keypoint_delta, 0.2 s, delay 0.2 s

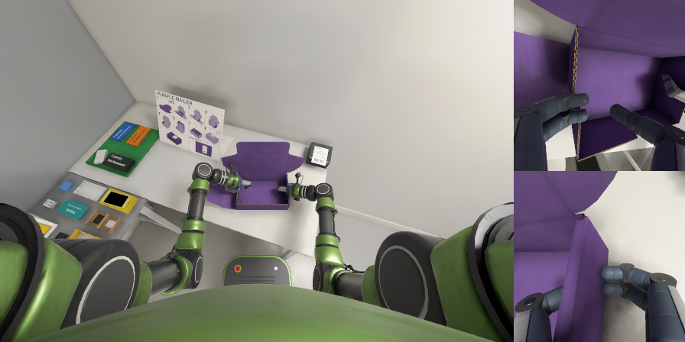R 151 883 415, -30 78 54, 95 25 17, 7, tips 0 -14 128, 12 11 129, -12 11 129. L -69 828 377, 39 92 7, 92 -39 -3, 26, tips 0 22 129, 12 -21 131, -12 -21 131. Base. Head 0 60. Camera 906, 0 87 50, 100 0 0

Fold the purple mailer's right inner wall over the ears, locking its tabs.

R513524505474488492458489493t500502499i500498499m500498499 L498506497507497499499501499t500500500i500497502m500493503 B500500500
